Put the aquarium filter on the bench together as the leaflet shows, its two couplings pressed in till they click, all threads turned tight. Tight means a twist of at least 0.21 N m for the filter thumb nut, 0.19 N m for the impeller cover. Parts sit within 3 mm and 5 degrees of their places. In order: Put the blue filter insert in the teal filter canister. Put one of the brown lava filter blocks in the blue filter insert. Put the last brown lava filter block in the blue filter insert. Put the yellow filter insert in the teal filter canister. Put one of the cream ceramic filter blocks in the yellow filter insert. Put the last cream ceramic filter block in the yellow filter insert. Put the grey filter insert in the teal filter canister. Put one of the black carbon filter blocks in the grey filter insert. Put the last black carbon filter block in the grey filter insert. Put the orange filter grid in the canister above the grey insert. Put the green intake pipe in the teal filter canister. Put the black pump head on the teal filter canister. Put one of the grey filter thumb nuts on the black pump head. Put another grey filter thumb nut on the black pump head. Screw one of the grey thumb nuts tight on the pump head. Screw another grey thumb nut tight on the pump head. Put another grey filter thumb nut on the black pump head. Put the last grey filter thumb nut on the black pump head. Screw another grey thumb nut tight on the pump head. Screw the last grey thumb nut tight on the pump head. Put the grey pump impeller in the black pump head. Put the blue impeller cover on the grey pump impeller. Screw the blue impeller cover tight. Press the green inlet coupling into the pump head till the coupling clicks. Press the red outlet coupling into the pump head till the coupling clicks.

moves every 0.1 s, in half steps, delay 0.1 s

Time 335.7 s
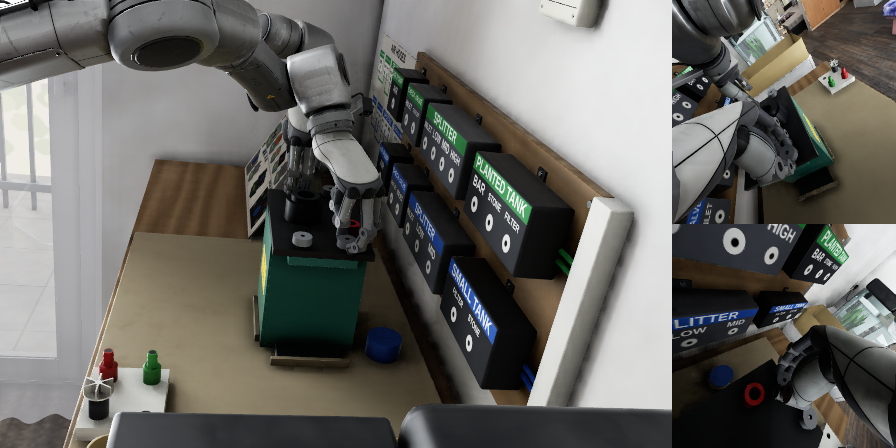C523 R522597467499600500555500417017t516533634i526563634m507569636r489546560e461519415 L499597512500600500478500598018t516466634i525429636m506435634r489453560e427540590

Rt500500499i499500500m500499500 Lt500499500i500501500m500501500
Rt500499500i499501500m500501500 Lt500501500i500499500m500499500
Li499499500
Rt500501500i500501500 Lt500500499m500499500
Rt500499500m500501500 Lt500500499i500499500m500499500
Rt499496499i500505499m500504499 Lt499504500i500495500m500495500
Rt499492500i500511500m499508499r500498505 Lt499509500i500493499m501489500r500502505
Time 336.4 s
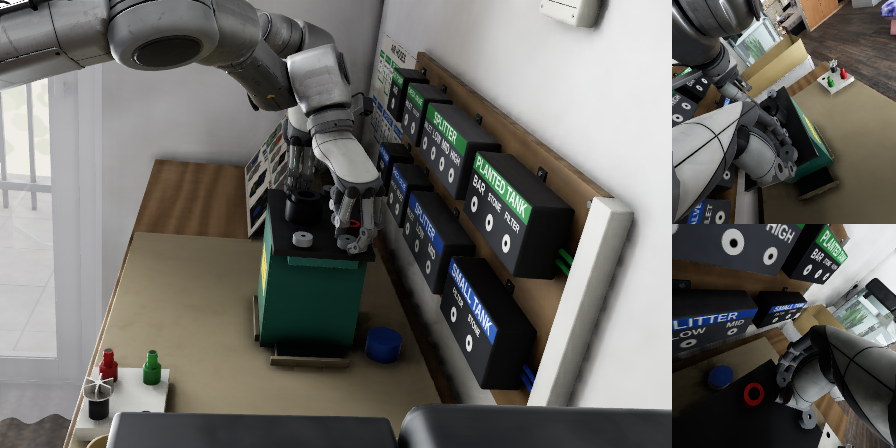C523 R522596467500600500555500416022t515530634i526566635m508572636r489546560e461519415 L499597512500600500479500598023t515469634i525427636m506433635r489453560e427540590

Rt499494500i500513500m499506499r500497507 Lt498511500i500492499m501484499r500503507
Ri500507501m500502500r500497507 Lt498511500i501491499m501487500r500503507
Rr500499506 Li501495500m500493500r500501506
Lm500499501
Ri500499500r500501503 Lt500501500
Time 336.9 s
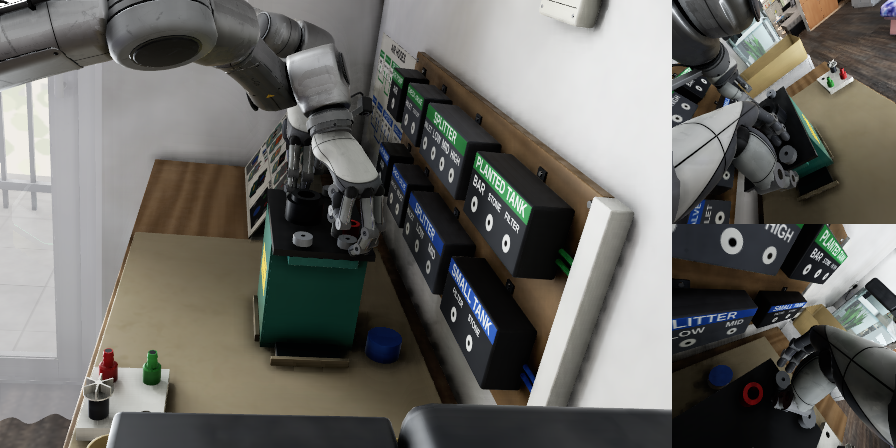C523 R522596466499600500555500416039t514524634i526578635m507578635r489543568e461519415 L499597512500600500479500598051t513482634i525415635m507415635r489457569e427540590

Lr500500501
hold
hold
R496478494500496500500
R491442484500486500500
R481426467502468500500 L496478496
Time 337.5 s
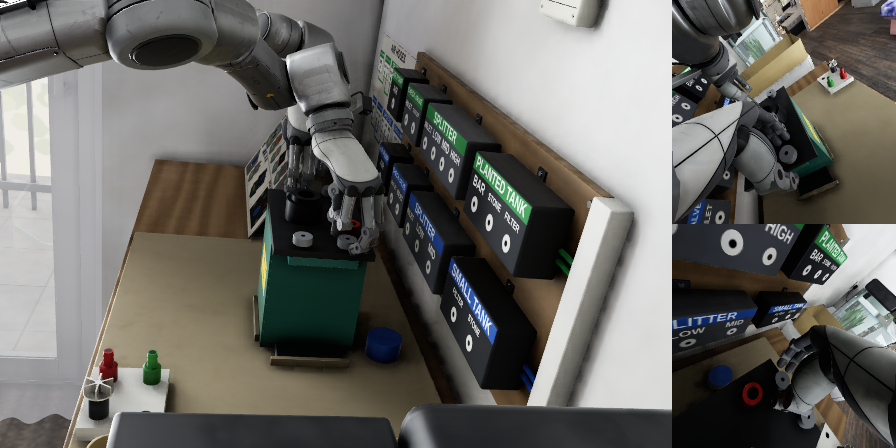C523 R522595466499600500556500417038t514523634i526578635m507578635r489544571e461518414 L499597512500600500479500598052t513483634i526415635m507416635r489457571e427540590

R468436449502450502500 L494444494
R462458437502440504500 L485428472502498500500
R462474435504436504500e464488377 L468436437502494500500e505456476
R464484435504436504500e458500379 L455466409500490500500e509458472
R464484437502434504500e454510380 L445506396500488500500e515474468
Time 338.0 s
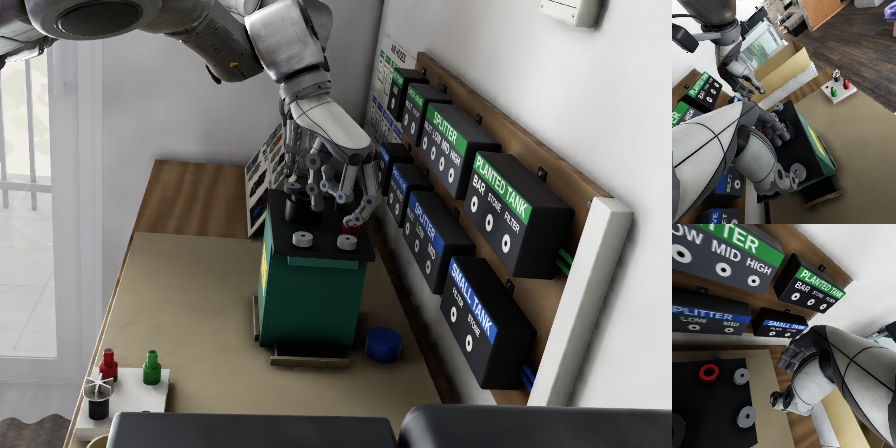C523 R514581453498600500587502451038t514523634i526578635m507578635r489544571e452509387 L496584505500600501477499597052t513483634i526415635m507416635r489457571e427533588

R464486439502434504500e450518386 L443534394500488500500e523484463
R464486439502436506500e445520392 L443544394498490500500e529486455
R464486437502436506500e441522402 L441548394498490500500
R462484439502436506500 L441548394498488500500
R462484439500436504500 L439546392498488500500
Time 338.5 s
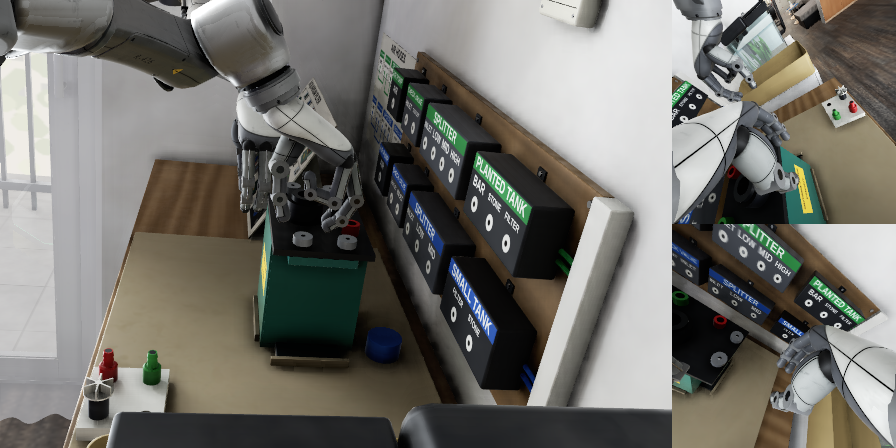C523 R505577436495600498599506511038t514523634i526578635m507578635r489544571e437513356 L481592476499600501466499594052t513483634i526415635m507416635r489457571e433526576

R464484441500434504500 L441546394498490498500
R468486445500440506500 L441546396498490498500
R473486455500450504500 L441546396498488500500
R481490471500466504500 L443548396498488500500
R490496490 L443546394498488498500
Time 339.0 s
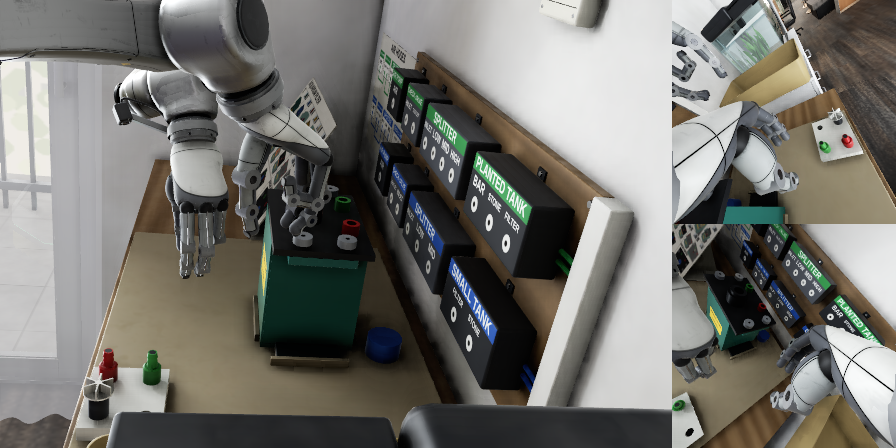C523 R496573420494600494577508563038t514523634i526578635m507578635r489544571e422518339 L466604447499600501456498590052t513483634i526415635m507416635r489457571e445531555

R496498500500498502500 L443546394498488498500
L443546396498488498500e524558387
L451552412498490500500e515560402
L466562439e508566428
L481552469498498498500e505552464
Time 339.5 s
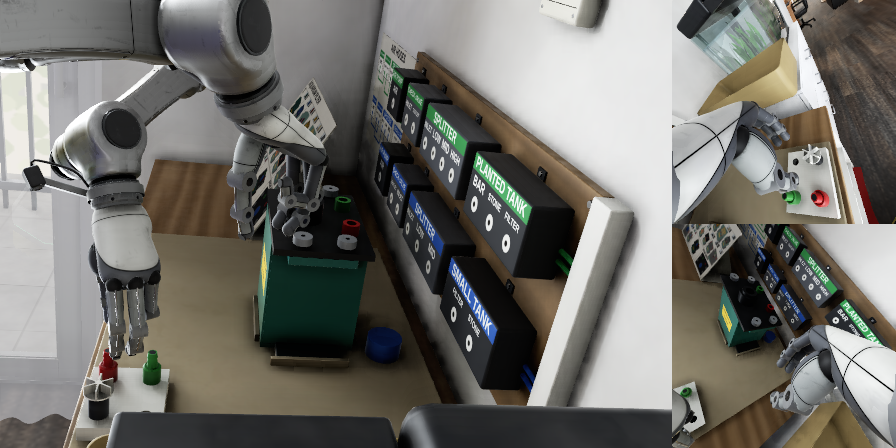C523 R495573418493600494573509568038t514523634i526578635m507578635r489544571e421519338 L452618419499600501446498584052t513483634i526415635m507416635r489457571e454546526

Re502496504 L492526492
hold
L496498502
hold
hold
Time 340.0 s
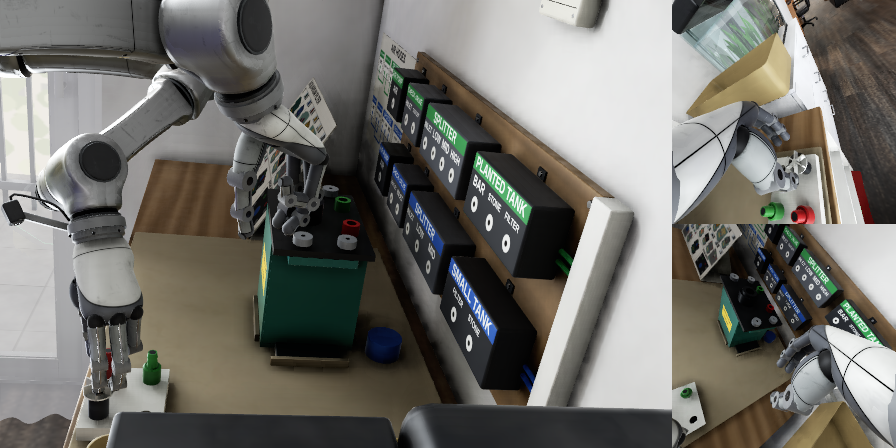C523 R495573418493600494573509568038t514523634i526578635m507578635r489544571e421518338 L450625415500600500446500584052t513483634i526415635m507416635r489457571e454553521

hold
R498498506 L500498504
R498498506
hold
hold
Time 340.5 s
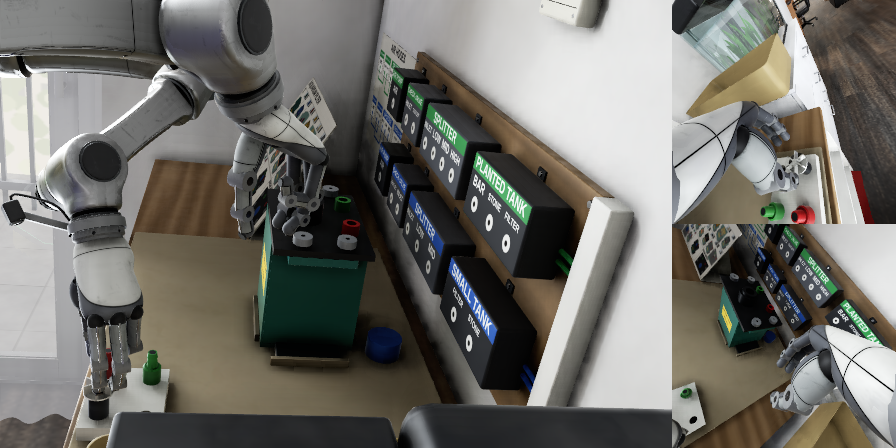C523 R495573419493600494573509568038t514523634i526578635m507578635r489544571e421518338 L450625415500600500446500584052t513483634i526415635m507416635r489457571e454553521

L496518502t500498500i500502500m500502500
L494536504t500496500
L496538504t501486498i499507499m500507498r500500498
L496534504t500499500i500501500m500501500r500500501
L496518502m500498500r500500501
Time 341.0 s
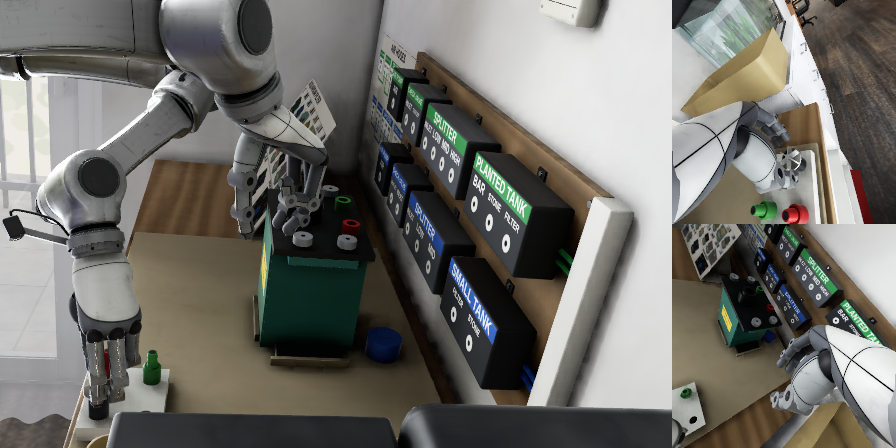C523 R495573419493600494573509568038t514523634i526578635m507578635r489544571e421518338 L449631415500600501446499584043t514478633i525418635m507419635r489457571e455559521

L498504502m500497501r500500501
hold
Lt500501500
L498498502t500498500i500502500m500501500
Lt501495500i500505500m500505500
hold
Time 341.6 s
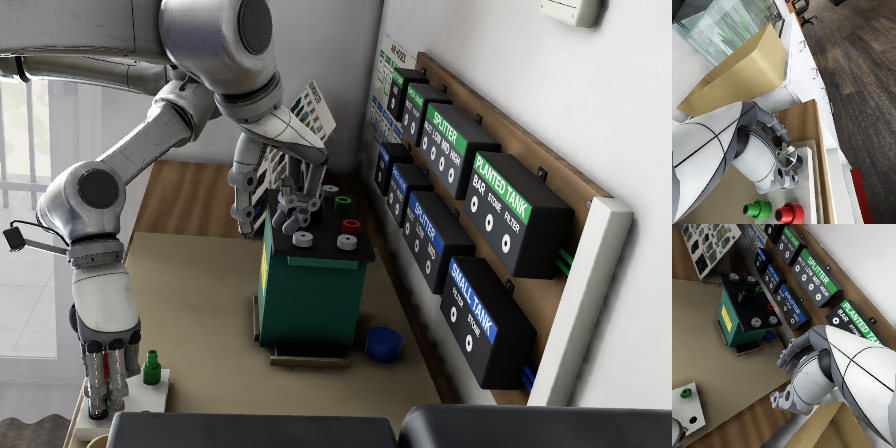C523 R495573419493600494573509568038t514523634i526578635m507578635r489544571e421518338 L449634415500600500446500584045t514479634i526419635m507418635r489457572e455561521

Lt501496500i500505500m500505500
Lt500497500i500505500m500505500
Lt500497500i500505500m500505500
Lt500497500i500505500m500505500
Lt500501500i500505500m500500499
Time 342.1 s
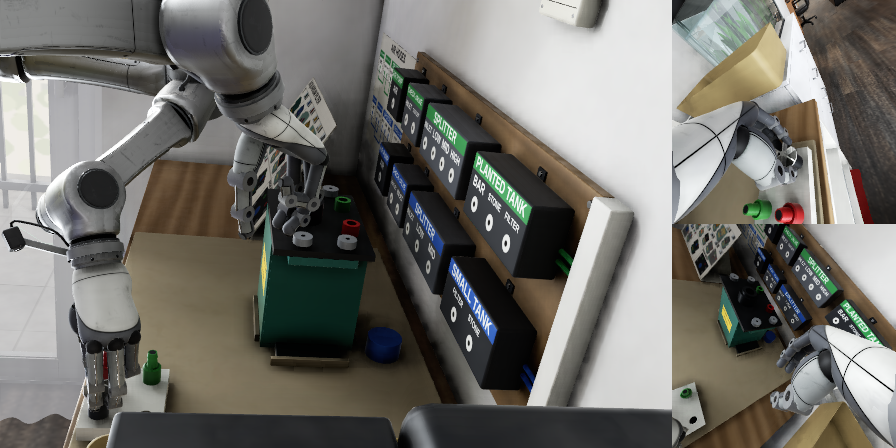C523 R495573419493600494573509568038t514523634i526578635m507578635r489544571e421518338 L449634415500600500446500584032t514474634i526427636m507426636r489457572e455561521

Lt500496499i500501499m500502499r500500499
Lt501490498i499502499m500503499r500500497
L498492502t501490498m500504499r500500497
L500462504t500492499i499503499r500500497
L504428508t500492499i500505499m500505499r500500497e500440514
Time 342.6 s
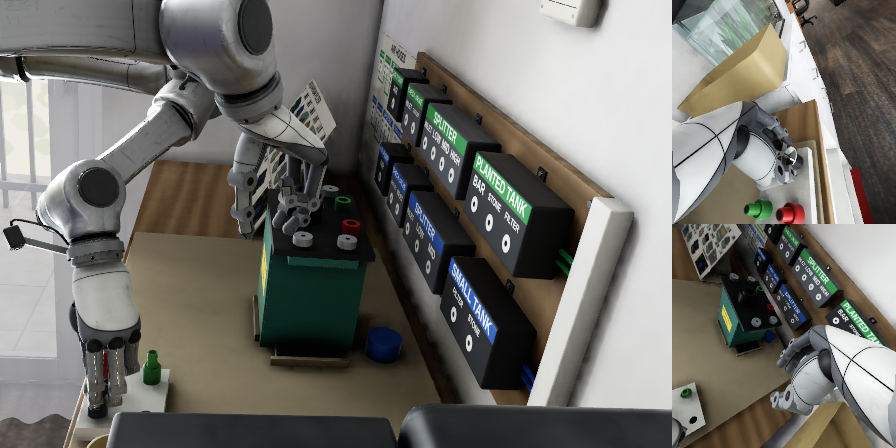C523 R495573419493600494573509568038t514523634i526578635m507578635r489544571e421518338 L449632415500600501446499584030t515473634i525427635m507426635r489457569e455561521

L511408522t500491498r500500497e495422526
L525402539t500490498m500506498r500500497e491416546
L542410561t501489498i499505499r500499497e486422570
L558424578t501488498i499506499m500507498r500499497e481432585
L567434590t501488497r500499497e475442593
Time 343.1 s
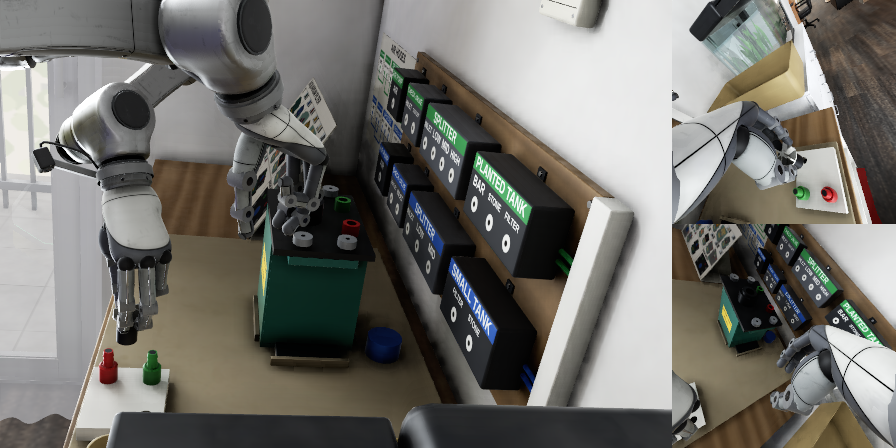C523 R495573419493600494573509568038t514523634i526578635m507578635r489544571e421518338 L457609426500600500446500584029t515473634i526428635m507427635r489456564e453541532

L571442596t501488497r500499498e469448593
L571444598t501488497
L571444598t501488497r500498499
L571444596500498500500t501488497
L569444596t501488497
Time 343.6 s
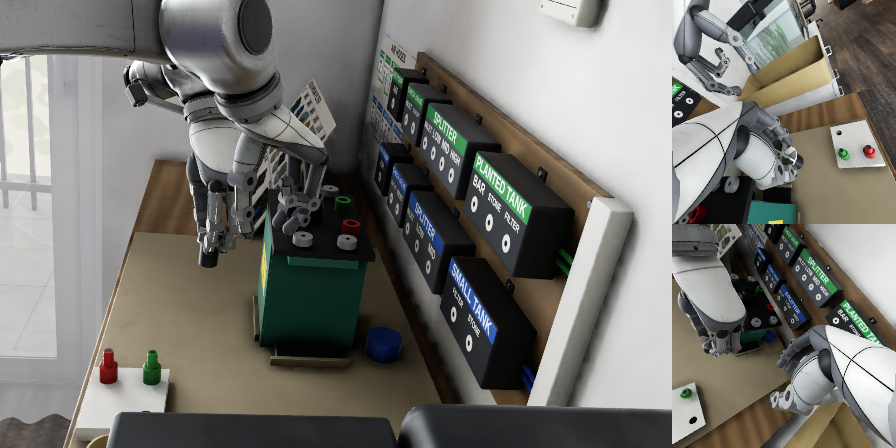C523 R495573419493600494573509568038t514523634i526578635m507578635r489544571e421518338 L477593452500600500446500584029t515473634i526428636m507427635r489454561e443528557

L571444598t501488497
L571444598t501488497
L571444596t501488497m499507497
L567450592t501488497e483500527
L554480576t501488497e491510520
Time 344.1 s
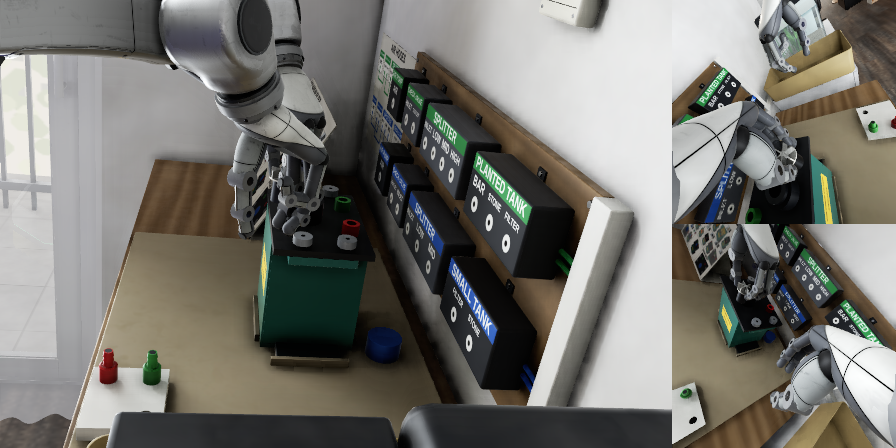C523 R495573419493600494573509568038t514523634i526578635m507578635r489544571e421518338 L497579479500600499445501584029t515473634i526428636m507427635r489453560e434524573

L536510553t501488498m500506498e502520512
L519516529t501488498
Lt501488497
Lt501488497
Lt501488497
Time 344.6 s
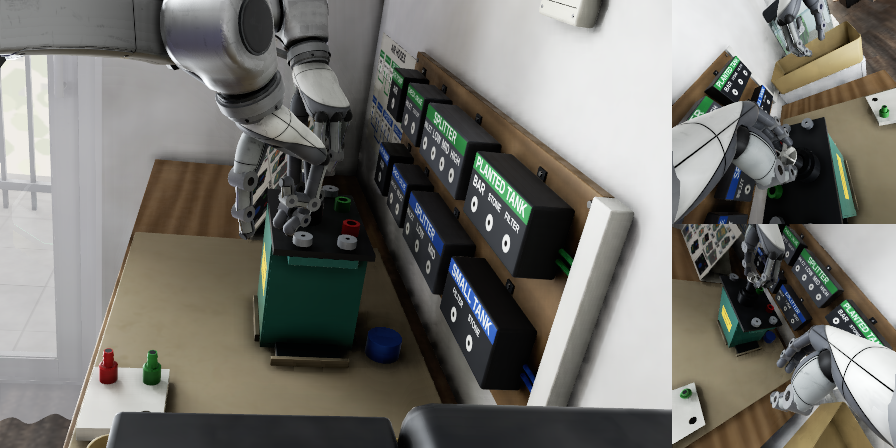C523 R495573419493600494573509568038t514523634i526578635m507578635r489544571e421518338 L504579488500600500445500584029t515473634i526429636m506427635r489453560e433526576

L496498502t501488498
Lt501488498
Lt501488497
L496498502t501488497
Lt501488497
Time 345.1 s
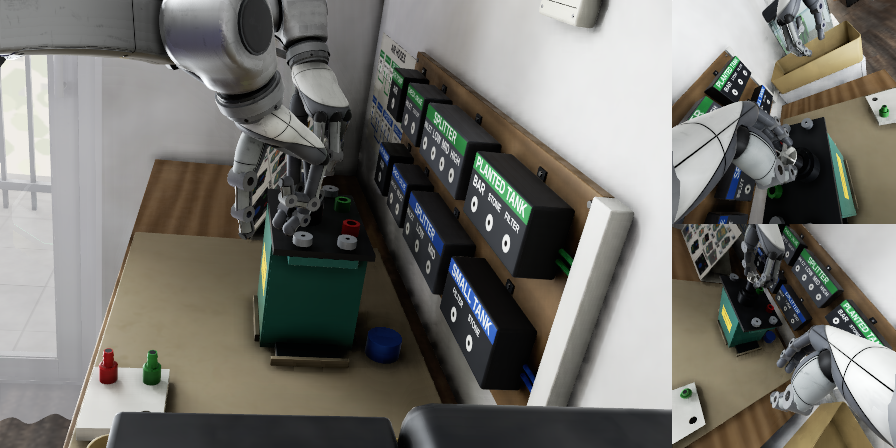C523 R495573419493600494573509568038t514523634i526578635m507578635r489544571e421518338 L504580488500600500445500584029t515473634i526429636m506427635r489453560e433526576

Lt501488497
Lt501488497
Lt501488498
L498500500t500488498
L502502498500502500500t500488498
L502504496t501488497
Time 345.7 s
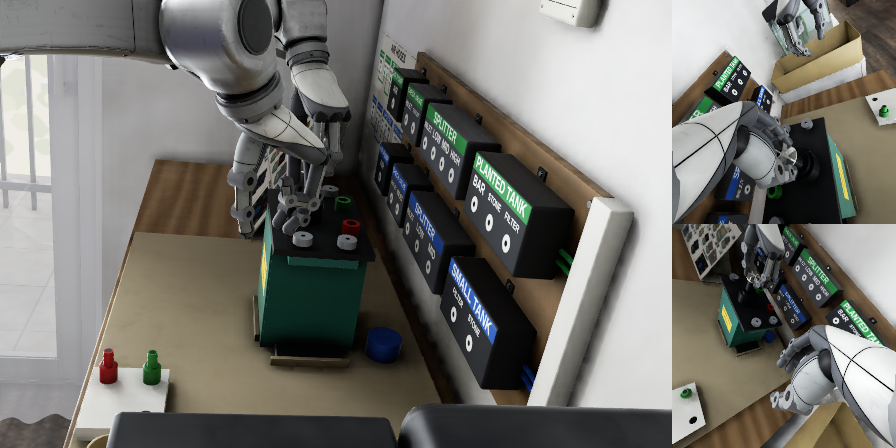C523 R495573419493600494573509568038t514523634i526578635m507578635r489544571e421518338 L504580488500600500445500584029t515473634i526429636m506427635r489453560e433526576

L500506498t501488497
L498506502t500488497
L496504502500500500500t500488497
Lt500488497
Lt500488497
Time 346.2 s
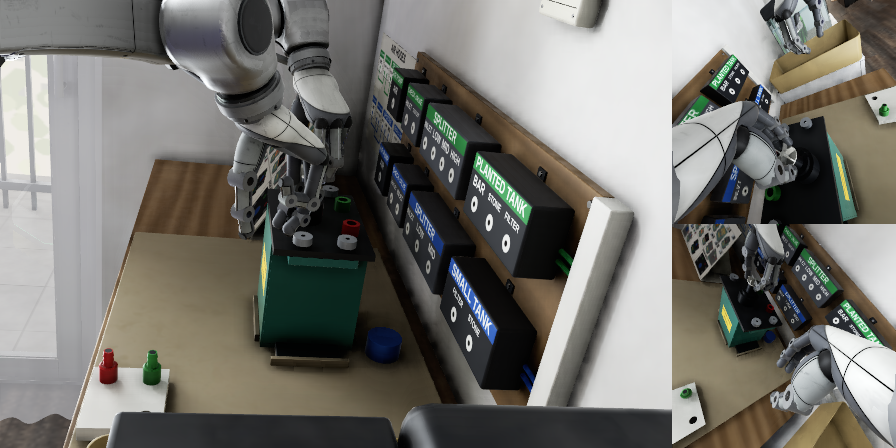C523 R495573419493600494573509568038t514523634i526578635m507578635r489544571e421518338 L504582488499600500446500584029t515473634i526429636m506427635r489453560e434528576

L498498502t500488497
Lt500488497
Lt500488497
L496504502t500488498
L496514502t500488498
L498520502t500488497
L498522502t500488497
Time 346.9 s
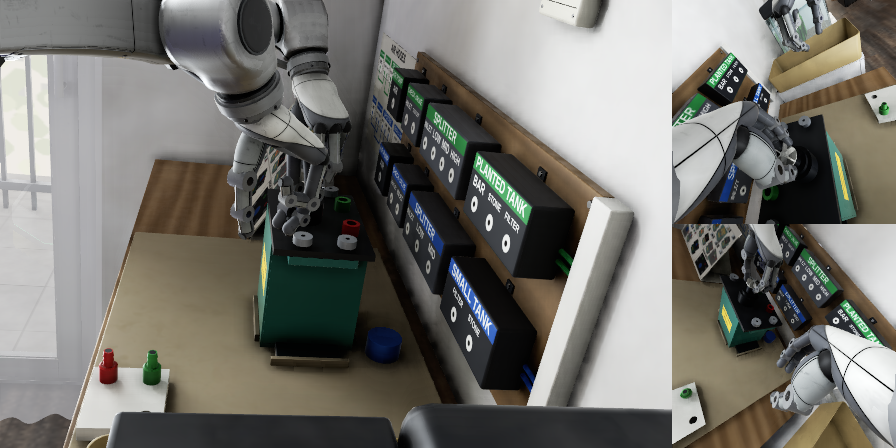C523 R495573419493600494573509568038t514523634i526578635m507578635r489544571e421518338 L504584488499600500446500584029t515473634i526429636m506427635r489453560e434528576

L496518502t500488497
L496508502t500488497
Lt500488497
Lt500488497
Lt500488497
R510504514500494498500t499496500i500504500m500504500 Lt500494499i499503499m500503499
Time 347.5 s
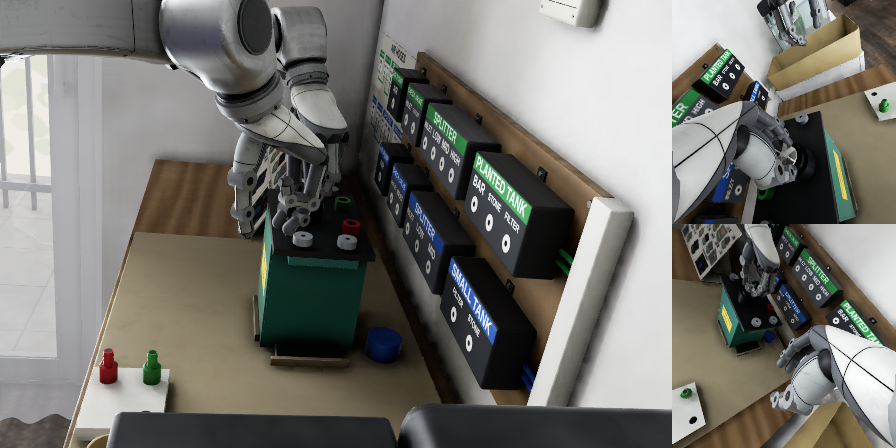C523 R495573419493600494573509568038t514523634i526578635m507578635r489544571e421518338 L504587488499600500446500584029t515473634i526429636m506427635r489453560e435530576

R531516539500482498500t499493500i500508500m500508500 Lt500500501i500501500m500501500
R552526566498472496500t498490500i500510500m500510500 Lt500501500i500499500m500499500
R567536584500464494500t498490500i500511500m500511500
R573538592502458492500t499492500i500508500m500508500e595520581 L496480508t500500499i500498500m500499500
R575540592502456492500t499495500e595528587 L492446514500496500500t500501500m500498500e486472502
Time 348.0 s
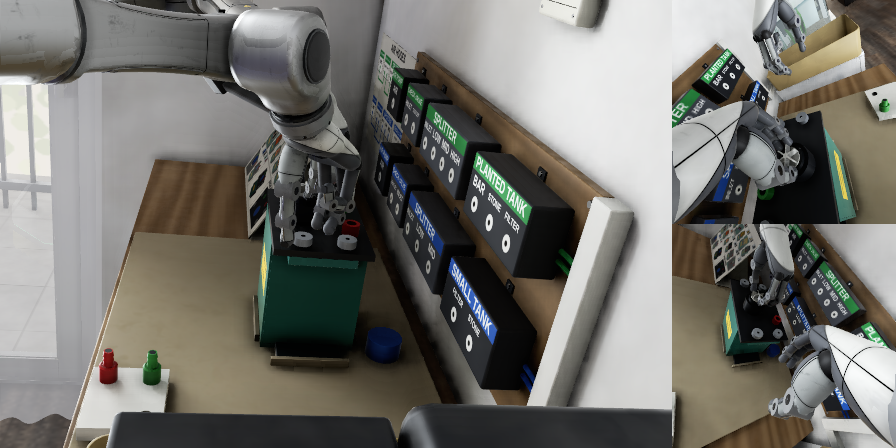C523 R508580434498600493555508583063t512512634i526591635m507591635r489544571e435519348 L504587488499600500446499584031t514474634i526427636m506426635r489453560e435530576

R575538592502458492500 L481430537502490500500t499505500i500495500m500495500
R575538594502458492500 L466438567502484502500i500493500m500494500r500502505
R575540594504458492500 L457458591502480502500r500503507
R577544594504458492500 L453474605502478502500t500501500r500503507e430482566
R569556584504462492500 L450484610504476504500r500501505e424486564
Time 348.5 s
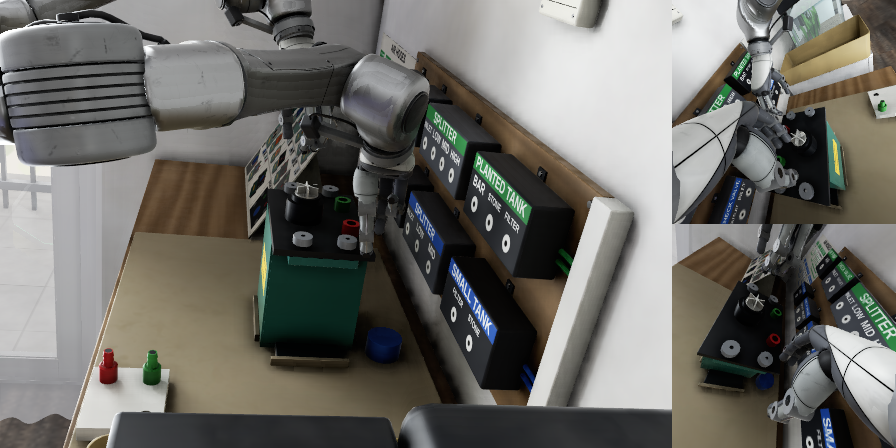C523 R527590457505600495521504598069t512508634i526593635m507593635r489544571e458531374 L498573501499600501437499577043t514479634i526420636m506420635r489455565e423522586

R556570568504470492500 L450486610504474504500r500500504e422492560
R539584547504478494500 L451486606504474504500e422498556
R523594527502486496500 L451486605504474506500e422500550
R510598510 L451486607504474506500e423504544
R502598502 L451486607504474504500e421506540
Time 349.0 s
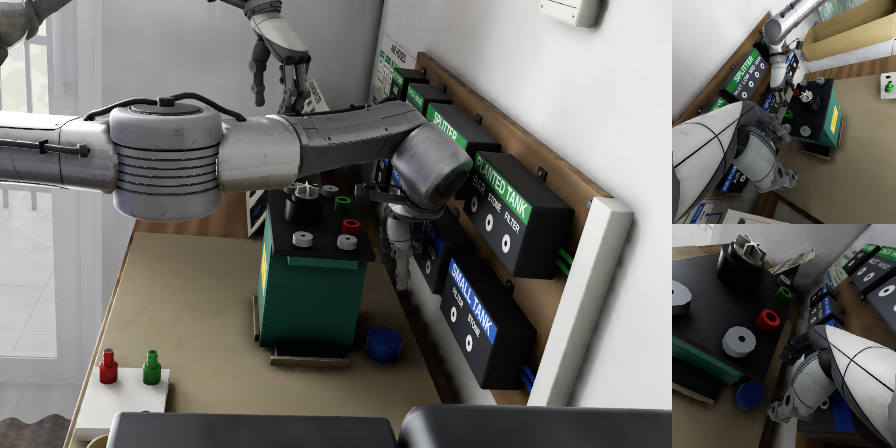C523 R542613474509600500495501600069t512508634i526593635m507593635r489544571e469552399 L484569534495600503419495558044t514479634i526419636m506420635r489456571e400520603

R498586498 L457500591504478504500
R496570498 L470526563504486504500
R498548496 L485534534502492504500
R498522496 L494518512
hold
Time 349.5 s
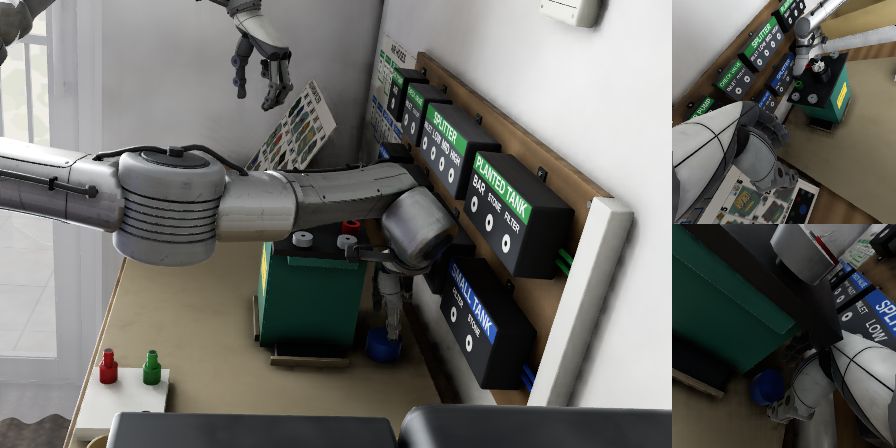C523 R542633474510600500495501600069t512508634i526593635m507593635r489544571e470564402 L476573552492600503411492545044t514479634i526419636m506420635r489456571e383523611

hold
hold
hold
Re502500512
L500498494
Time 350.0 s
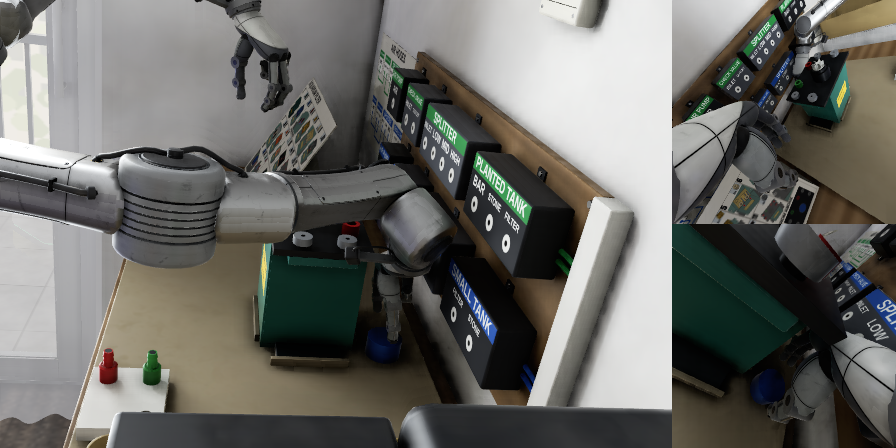C523 R542633474510600500495501600069t512508634i526593635m507593635r489544571e470565402 L476573553492600504411491545044t514479634i526419636m506420635r489456571e383523611

L500498492
R496496496
hold
hold
R498516500t500502500i500499500m499499500
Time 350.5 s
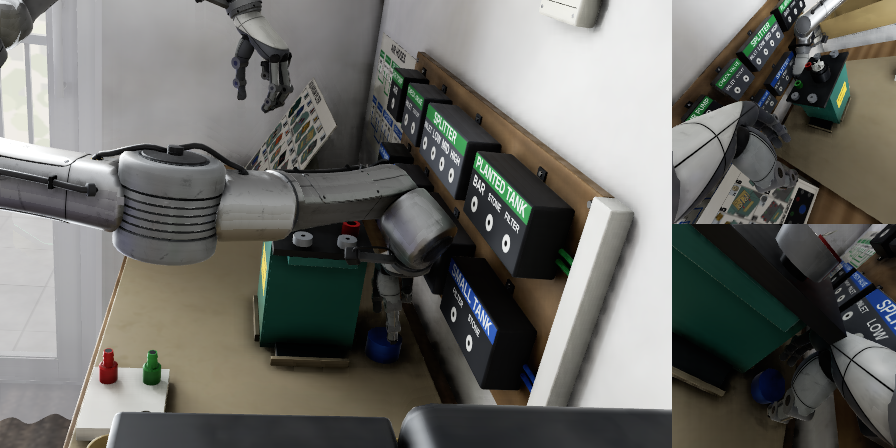C523 R542633474510600500495501600069t512508634i526593635m507593635r489544571e470564401 L476573552492600504411491545044t514479634i526419636m506420635r489456571e383524611

R500534500502498498500t500504500i500498500m499498500
R500540500t501511499i499494500m500495499r500500498
R500534496t500501500i500499500m500499500r500499500
R498518498t499497500
Rr500500501
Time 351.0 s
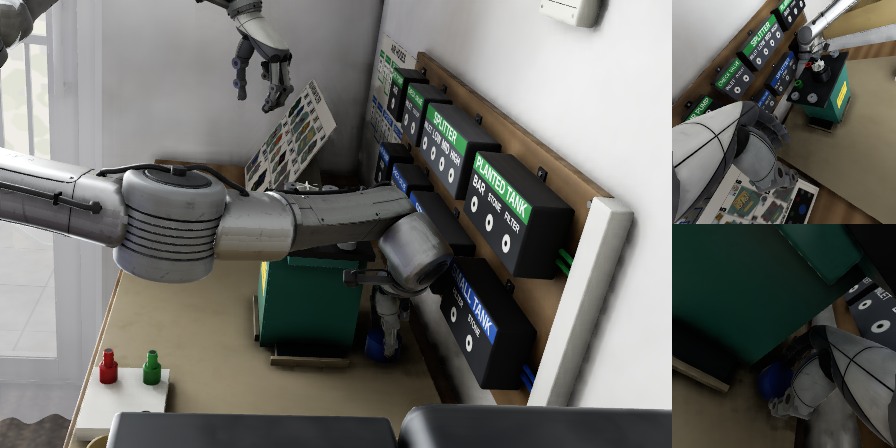C523 R543641474510599501494500600060t513514634i526590635m507590635r489543571e470570403 L476573552492600504411491545044t514479634i526419636m506420635r489456571e383524611

Ri500501500
hold
Rt500502500i500498500m500498500
Rt501505500i500494500m500495500
hold
R496498498t501505500i500495500m500495500
Rt501504500i500495500m500495500
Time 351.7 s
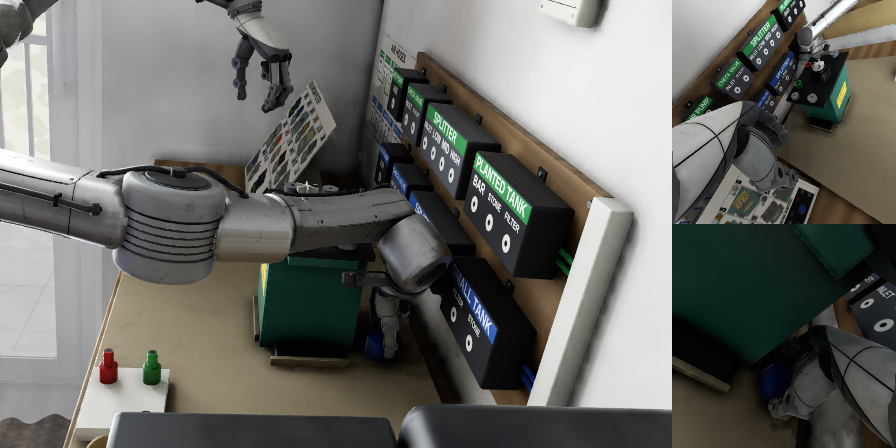C523 R543641474511599501494500600056t513514634i526586635m507587635r489543571e470570404 L476573552492600504411491545044t514479634i526419636m506420635r489456571e383524611

Rt501504500i500495500m500495500
Rt500499500i500501500m500495500
Rt500504500i500499500m500499500
Rt501511499i499496500m500497499r500500497
Rt501518497i499492499m500494498
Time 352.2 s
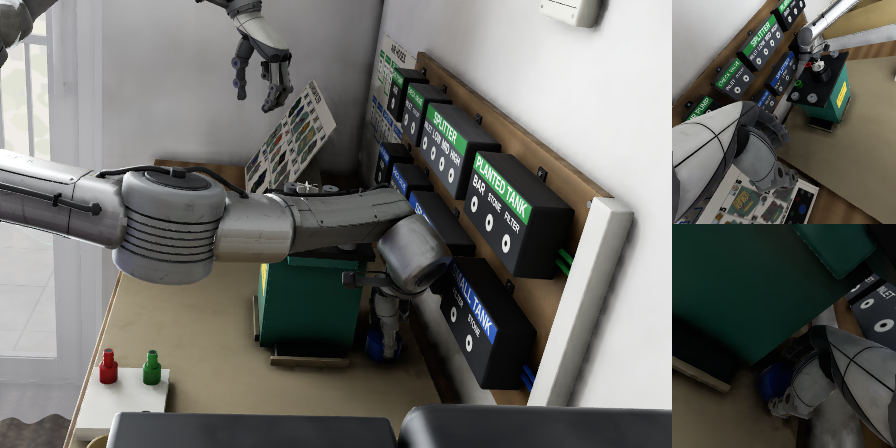C523 R543642474511599501494500600051t513516634i526583635m507583636r489544571e470570403 L476573552492600504411491545044t514479634i526419636m506420635r489456571e383524611

R496492498t501517497i499492499m500492498r500500497
R496464498t501518497i499489498m500490497r500500497e502480504
R498430498t501517497r500500497e502460500
R496408498t501517498m500490498r500500497e502450498
R496402498t501518497m500491498r500501497e500448500
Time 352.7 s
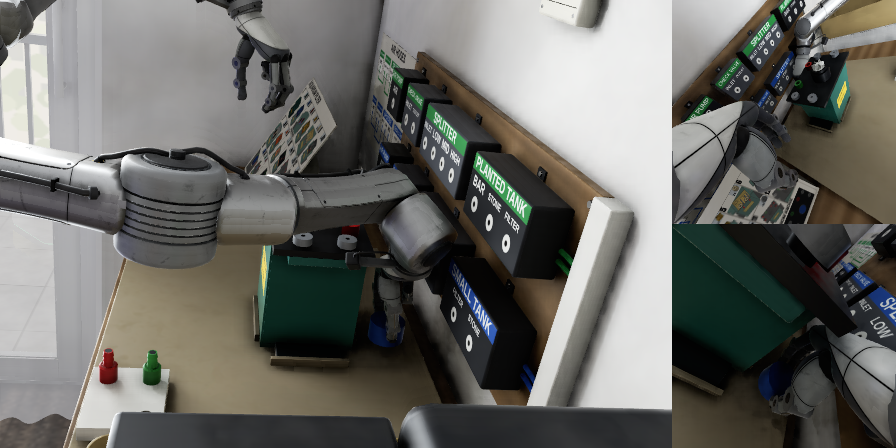C523 R543632474511599501494500600048t513518634i526582635m507582635r489544566e470565402 L476573552492600504411491545044t514479634i526419636m506420635r489456571e384523611

R496398498t501518497r500501497
R498398498t501518497i499491499r500501497
R498400498t501518497
R496398498500498500500t501518497r500501498e496454514
R484398501500490500500t501518497e495450518
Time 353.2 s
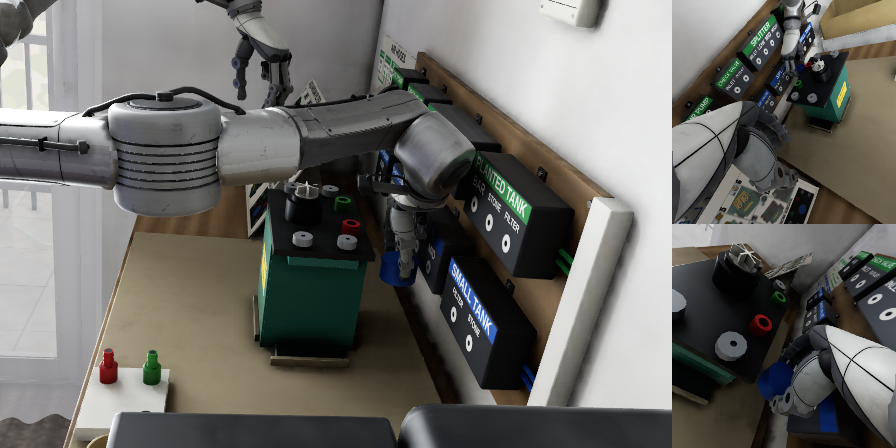C523 R543604474511599501494500600048t513518634i526582635m507582635r489545561e469550400 L476573552492600504411491545044t514479634i526419636m506420635r489456571e383523611

R470398507500480500500t501518497r500502499e495454522
R448408514500464500500t501518497e495466522
R425422524500448502500t501518497e495474528
R411440527500438502500t501518497e499482530
R407458529498434502500t501518497e501490536
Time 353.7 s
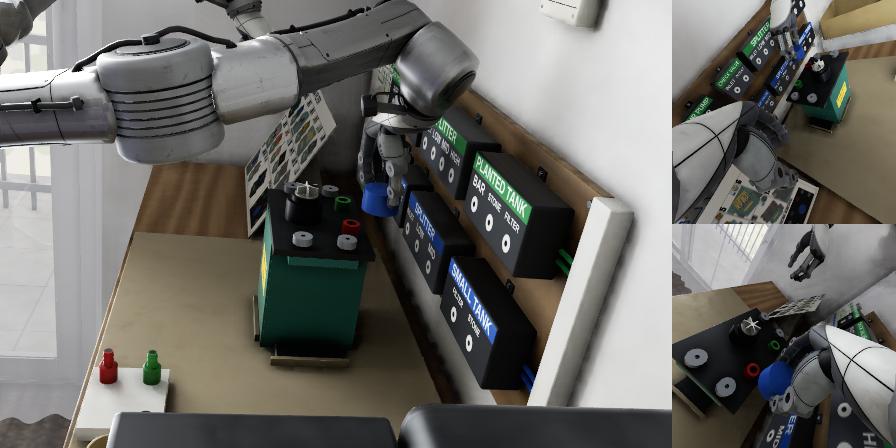C523 R529580479511599504463500593048t513518634i526582635m507582635r489547560e467538402 L476573552492600504411491545044t514479634i526419636m506420635r489456571e383523611

R405466531498432502500t501518497e501494540
R407474531500432502500t501518497e501496542
R421500526500444502500t501518497e505510534
R443524518500460502500t501518497e507520526
R470522507500478504500t501518497
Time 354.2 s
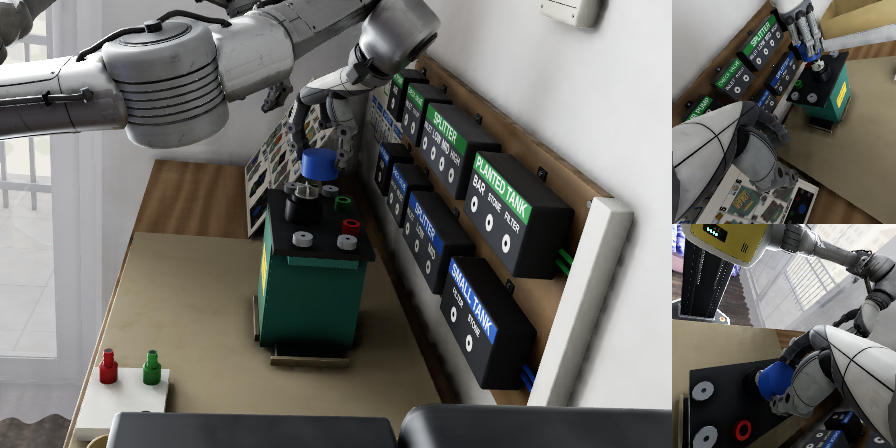C523 R507575487508599509418501558048t513518634i526582635m507582635r489547560e467536408 L476573552492600503411491545044t514479634i526419636m506420635r489456571e384523611

R488510500t501518497
R496502498500498502500t501518497
Rt501518497
R496498498t501518497
R496500498t501518497
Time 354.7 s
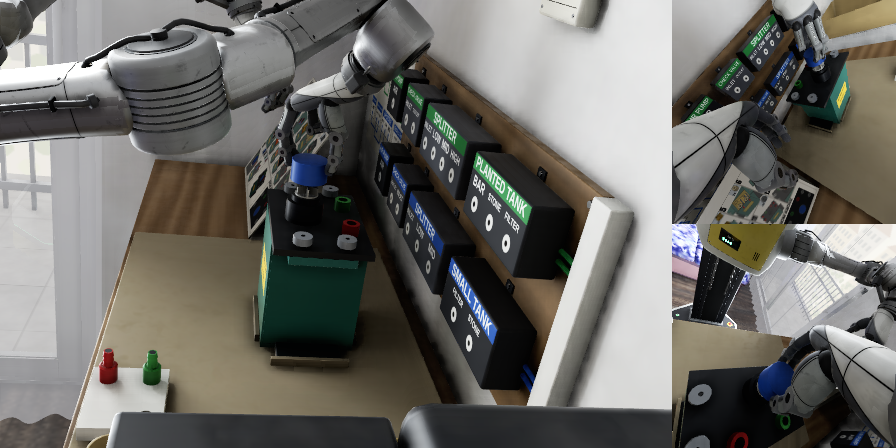C523 R504577487505599509415500552048t513518634i526582635m507582635r489547560e468538409 L476573552492600504411491545044t514479634i526419636m506420635r489456571e384523611

R498510498t501518497
R498520498t501518497
R498524500502500502500t501518497
R498524500t501518497
R498516498t501518497
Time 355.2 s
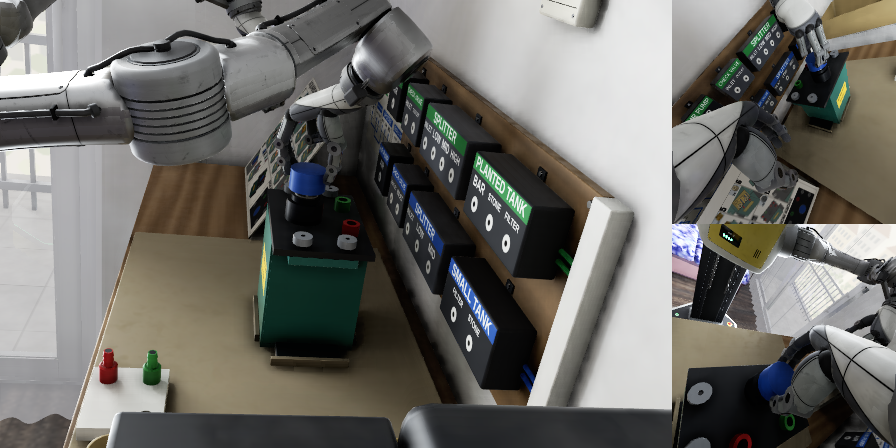C523 R504582488504599510415499552048t513518634i526582635m507582635r489547560e468540409 L476573552492600504411491545044t514479634i526419636m506420635r489456571e384523611

R498508498500502500500t501518497
R498504498t501518497
Rt501518497
R498502498t500518497
Rt500518497
Rt500518497
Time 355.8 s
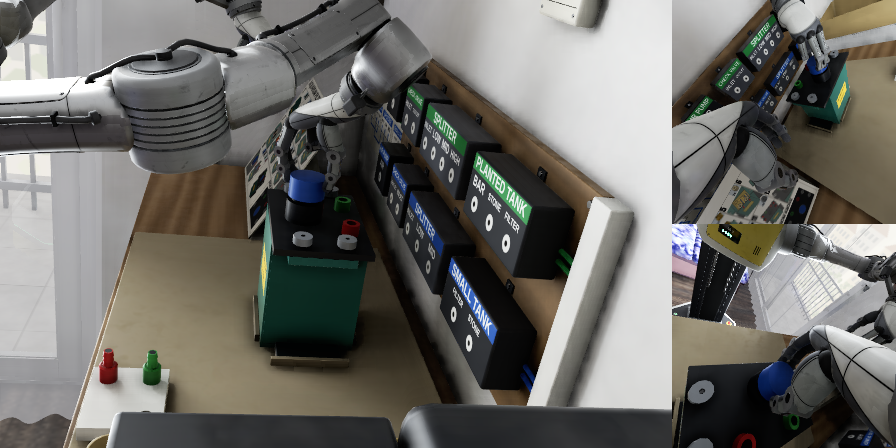C523 R505584488504599510415499553049t513517634i526582636m507582635r489547560e469542409 L476573552492600504411491545044t514479634i526419636m506420635r489456571e384523611

Rt500518497
Rt500514498i499493499m500494499
Rt500505500i500498500m500498500
R498500498t500499500i500501500m500501500
hold
Ri500501500m500501500
Rt500499500i500501500m500501500
Rt500497500i500503500m500503500
Rt499493500i500507500m500507500r500498503
Rt499495500r500497507
Rt500498500r500497507
